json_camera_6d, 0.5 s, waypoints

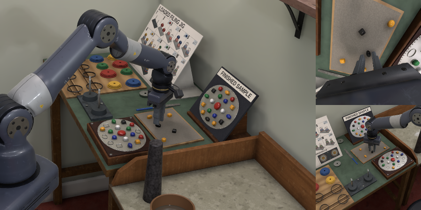R 3 52 1900, -7 88 47, -47 38 -79, 23. Camera 972, 7 -88 -47
{"arm": {"position": [0.003, 0.052, 1.900], "rotation": [0.879, 0.279, -0.386, -0.470, 0.383, -0.795], "gripper": 0.023}}

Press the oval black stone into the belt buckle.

{"arm": {"position": [0.002, 0.062, 1.905], "rotation": [0.879, 0.279, -0.386, -0.470, 0.383, -0.795], "gripper": 0.023}}
